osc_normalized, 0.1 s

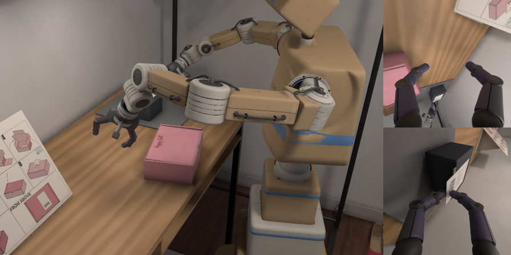R 556 -397 85, 60 65 -47, 16 48 87, 7, tips 0 -11 146, 0 12 147. L 584 181 181, 45 -33 -83, 89 9 45, 76, tips 0 47 147, 0 -46 147. Base. Camera 237 1336 897, 8 -87 -49, -99 -11 3

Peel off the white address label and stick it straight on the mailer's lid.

[0.000, 0.006, 0.007, 0.000, 0.000, 0.000, 1.00, 0.000, 0.009, 0.000, 0.000, -0.016, 0.000, 0.000, 0.000, 0.000, 0.000, 0.000, 0.000, -0.06, 0.000, -0.016, 0.000, 0.000, -0.016, 0.000, 0.000, 0.000, 0.000]
